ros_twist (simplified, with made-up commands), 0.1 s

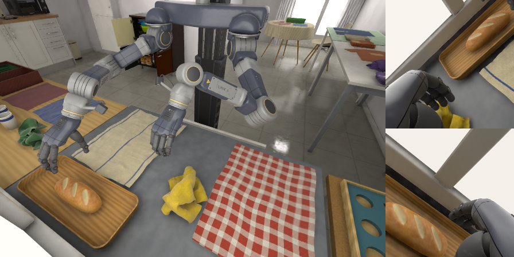R 726 -131 926, 14 0 -99, 99 0 14, 90, tips 15 -6 124, 21 100 125, 4 99 125, -12 100 122, -28 100 105. L 550 118 951, 0 0 -100, -99 14 0, 42, tips 15 -19 124, 21 -76 125, 4 -76 125, -12 -77 122, -27 -79 109. Base. Camera 880 383 1364, -69 -34 -64, -45 89 1

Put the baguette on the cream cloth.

right_twist: {linear: {x: 0.125, y: 0.116, z: -0.081}, angular: {x: -0.03, y: -0.05, z: 0.00}}
right_gripper: {position: 0.090}
right_thumb: {thumb_x: 0.000, thumb_y: 0.000, thumb_z: 0.000}
right_index: {index_x: 0.000, index_y: 0.000, index_z: 0.000}
right_middle: {middle_x: 0.000, middle_y: 0.000, middle_z: 0.000}
right_ring: {ring_x: 0.000, ring_y: 0.000, ring_z: 0.000}
right_little: {little_x: 0.000, little_y: 0.000, little_z: 0.000}
left_twist: {linear: {x: 0.001, y: 0.004, z: -0.001}, angular: {x: 0.00, y: 0.00, z: 0.00}}
left_gripper: {position: 0.043}
left_thumb: {thumb_x: 0.000, thumb_y: 0.000, thumb_z: 0.000}
left_index: {index_x: 0.000, index_y: 0.000, index_z: 0.000}
left_middle: {middle_x: 0.000, middle_y: 0.000, middle_z: 0.000}
left_ring: {ring_x: 0.000, ring_y: 0.000, ring_z: 0.000}
left_little: {little_x: 0.000, little_y: 0.000, little_z: 0.000}
cmd_vel: {linear: {x: 0.000, y: 0.000}, angular: {z: 0.00}}
